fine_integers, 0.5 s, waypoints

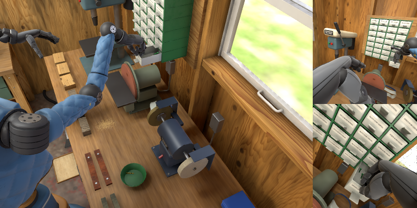R 698 -322 462, 14 -14 -98, 69 -69 20, 3, tips 17 39 123, 25 62 124, 6 55 126, -13 41 61. L 519 57 514, 5 -75 -66, -98 8 -16, 96, tips 17 13 122, 29 -106 124, 6 -107 125, -18 -107 121. Camera -296 -744 1239, 65 21 -73, 33 -94 3
69822,-32213,46207,27284,11319,1149,271,1730,3912,12346,2484,6154,12403,560,5513,12556,-1333,4126,6055,51879,5661,51381,16110,-18824,9021,9600,1685,1261,12197,2906,-10595,12350,560,-10686,12460,-1799,-10704,12098

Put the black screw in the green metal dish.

69737,-32070,47673,27284,11308,1143,0,1785,4293,12234,2502,6067,12372,560,5109,12350,-1333,4126,5955,51850,5707,51391,16108,-18828,9032,9600,1683,1261,12197,2905,-10594,12350,560,-10686,12460,-1799,-10704,12098
